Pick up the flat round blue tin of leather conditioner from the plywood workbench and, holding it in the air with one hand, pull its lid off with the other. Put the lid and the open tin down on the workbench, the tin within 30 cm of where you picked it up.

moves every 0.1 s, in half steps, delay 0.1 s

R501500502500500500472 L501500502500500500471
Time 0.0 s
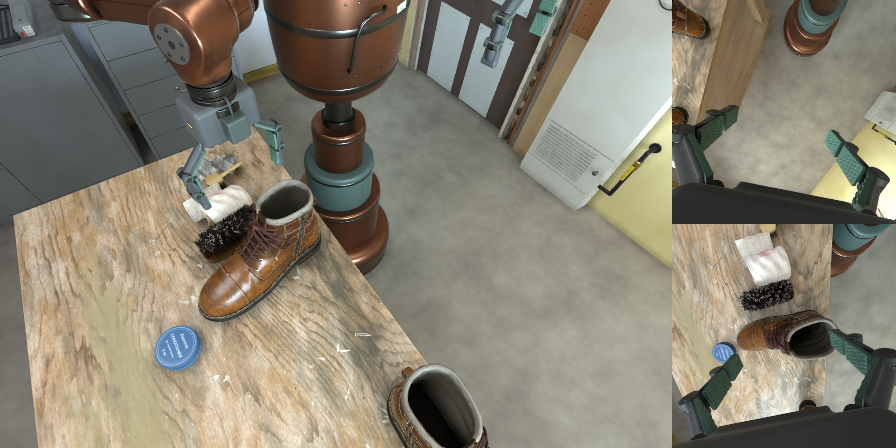C554 R459617357500600500573500568138e392561417 L577583406500600500573500568138e597532492

R495502494500502500500 L497504499499498503500
R487508482497506499500 L491510496499494507500
R473516460497514499500 L481520489498488514500
R458528438495522498500 L469532482497480524500
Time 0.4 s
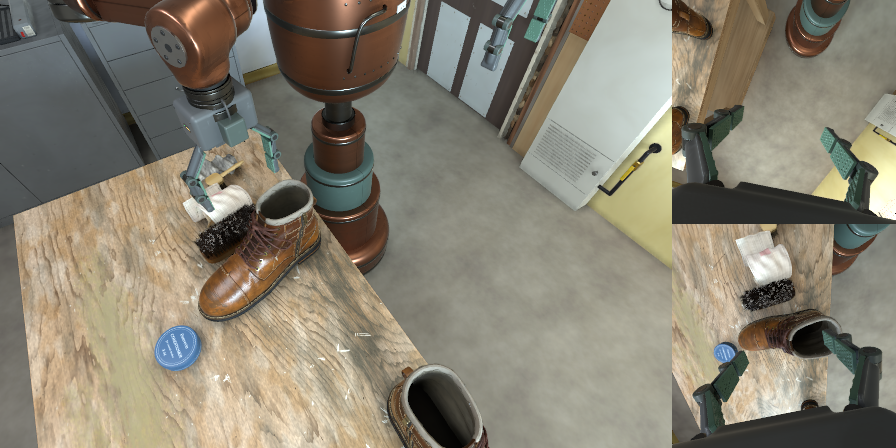C554 R457618355500600499575500566114e392561417 L576585405497600500571503570118e598534492

R442536417495528498500 L459542476495474530500
R435542407492532497500 L453550474493472535500
R432544400492534497500 L452552472493470535500
R432546400489534496500 L452552472494470537500
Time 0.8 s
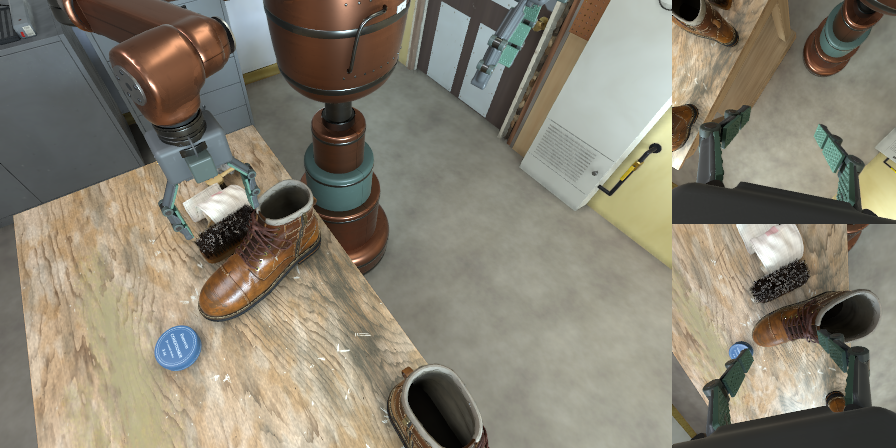C554 R447625340502600496586501552110e394562415 L568593401479598494557517580109e602541491

R432552402489534496500 L450550472494470537500
R433560404490534498500 L452550471494470537500e531548509
R436570409490534498500 L450550472494470537500
R441578415490534498500 L452550472494470537500
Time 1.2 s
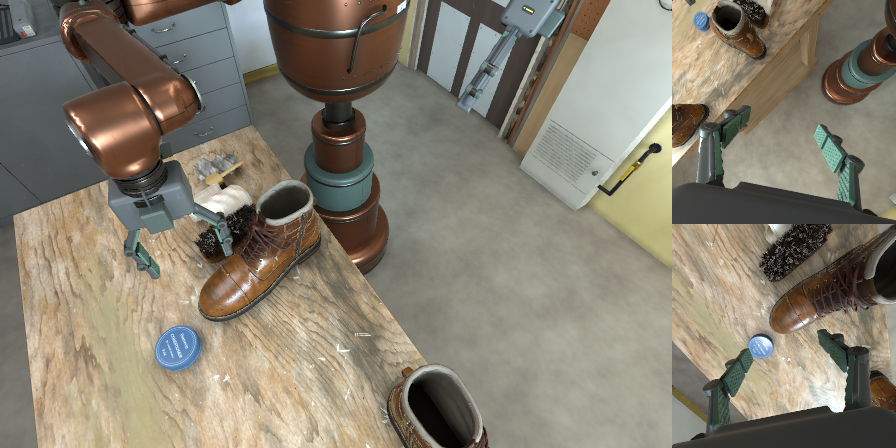C554 R437633325502600492593501536110e396569412 L561600396463592487540528587109e605547491

R448588423490534498500 L452552472492470538500
R453598430490534498500 L452550472492470538500
R460600439490532498500 L454550472494470537500
R468596449490530498500 L455548473493470535500
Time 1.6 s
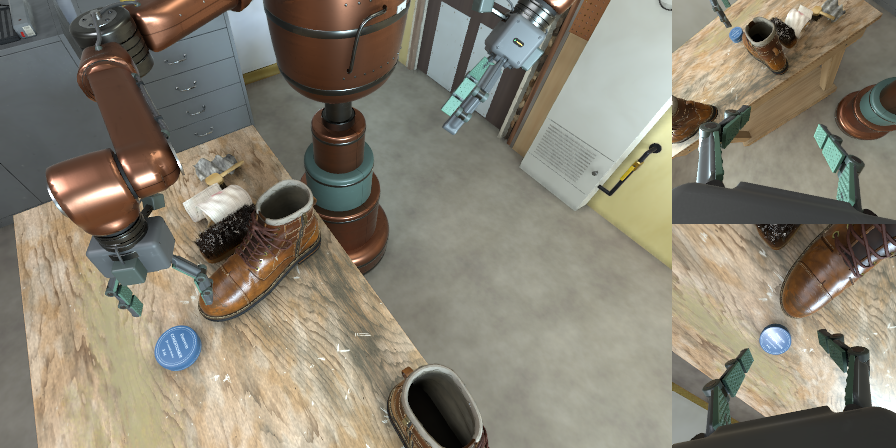C554 R427650311502599487599500515110e403585407 L552610390446580474514539591109e612559494

R475578463491524500500 L461540477495474530500
R483558475494518501500 L470530486496480522500
R491532487 L482516491496488515500
hold
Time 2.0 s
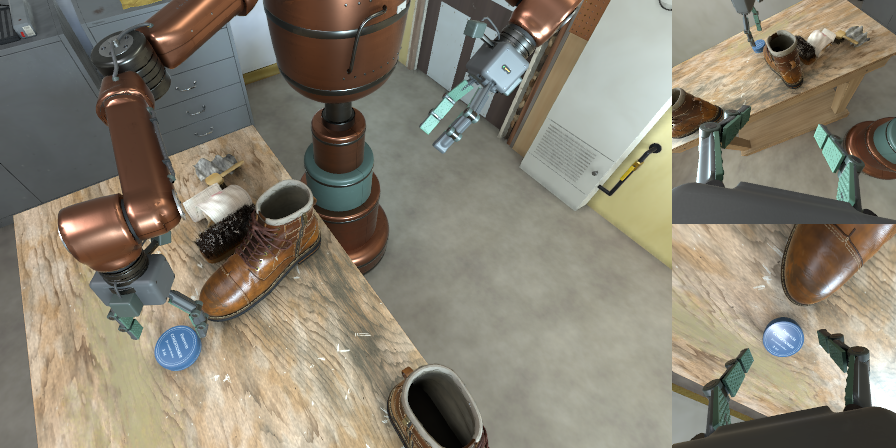C554 R424662306501599484600500503110e407592405 L546616387439571465496541591109e615567496

R499504498498502501500
hold
hold
R501500502 L499502503
R502508499 L495506498499498503500
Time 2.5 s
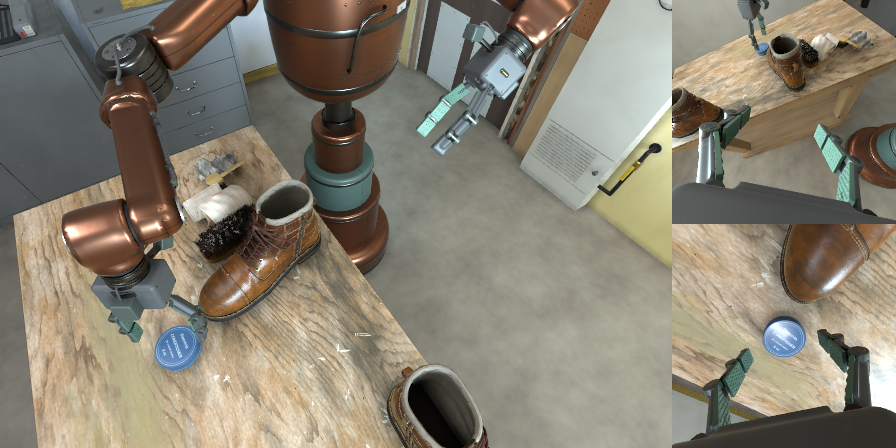C554 R423662305500599483600500502110e407592405 L546616387438570464494542591109e615568496

R500516496 L488514495497494508500
R500530491 L478526487497486517500e504524503
R499538489 L470536480497480524500
R503536492 L463540476495474530500
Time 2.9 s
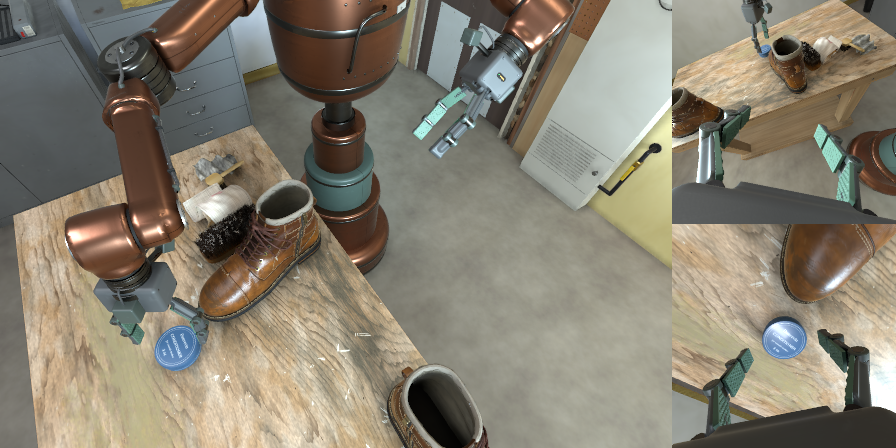C554 R423665305500599483600500502110e408594404 L544618386436567461490542590109e615570496

R500530496498500501460 L461542477495474530500
R499516498498500501460 L467534483495478525500
R500508500497500499460 L476522488497484520500
R501502502499500498460 L486512494
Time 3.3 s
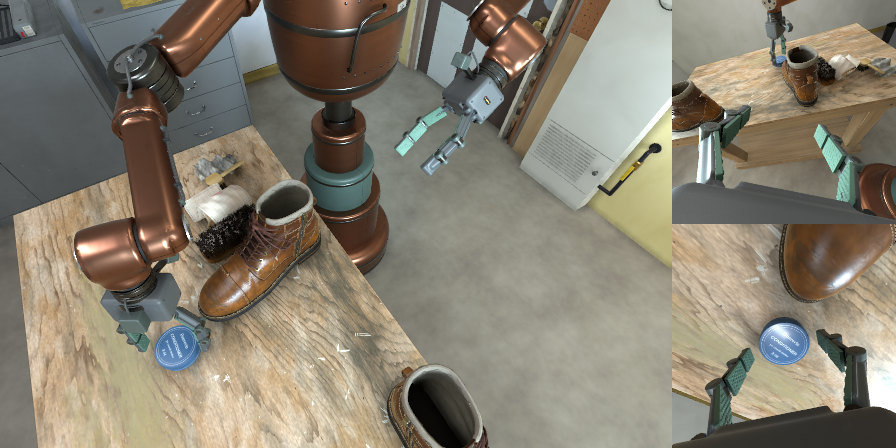C554 R423670303500598483600500502099e411597403 L537626381433554450469541586109e616579497

R501500502500500500460 L495504498498496505500
R501498502500500500460
R501498502500500500490 L501500502
R501498502500500500490
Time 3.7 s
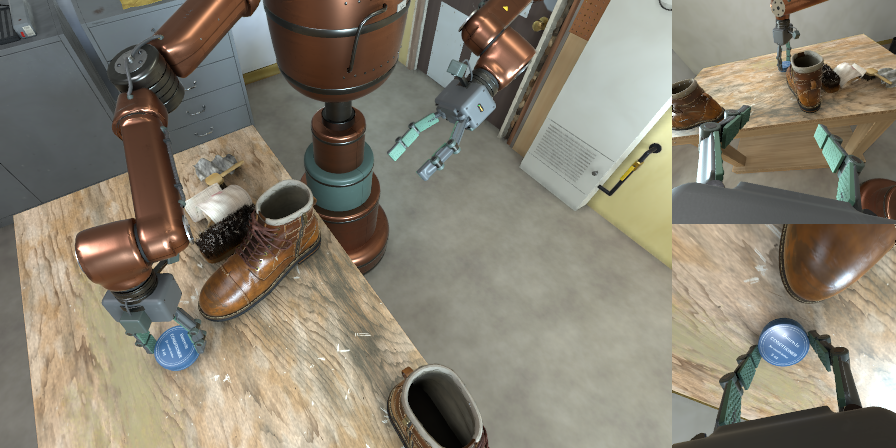C554 R423671303501598482600500502083e411597404 L536627381432551447465541584109e616580497

R500498500500500500490
hold
hold
R501498502
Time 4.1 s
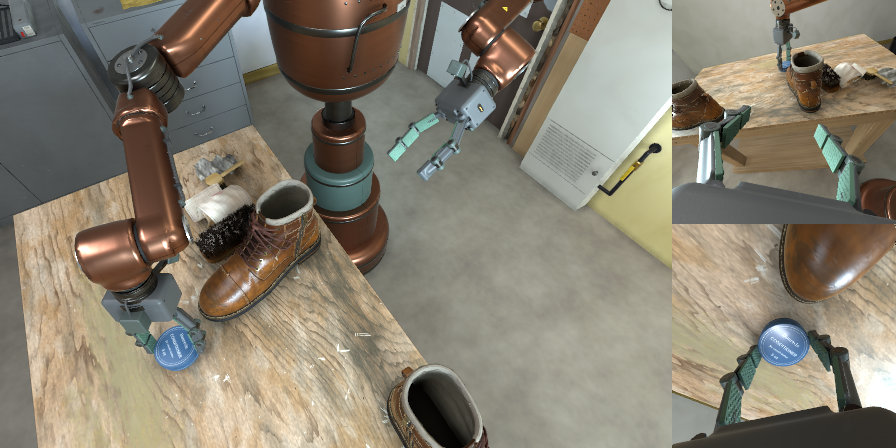C554 R423671303501598483600500502083e411597404 L536627381432551447465541584109e616580497

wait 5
R501496502
hold
hold
hold
R504482503500496500500 L496504497500496504500
R510462506500492500500 L489512492498492510500
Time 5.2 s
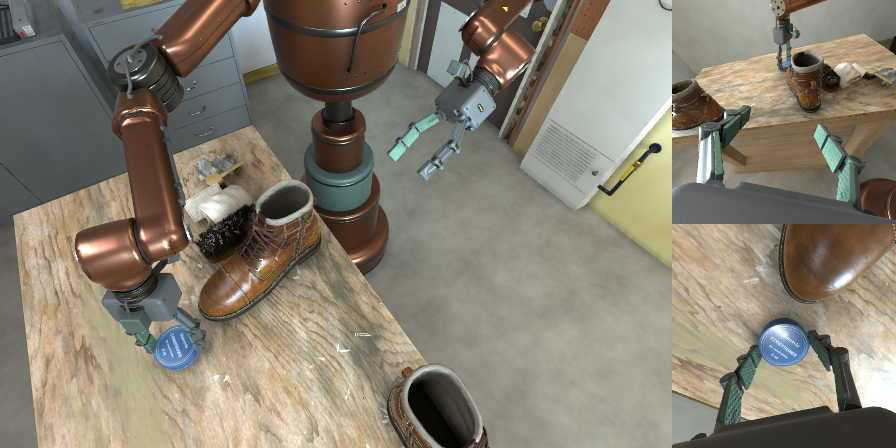C554 R423671303501598483600500502083e411597404 L536627381432551447465541584109e616580497

R524430512500484500500 L480522488497488517500
R543408519500476500500 L475526486497484520500
R569400530500470500500 L473528482496480522500
R593410538500468500500 L470528481496480522500e485490483
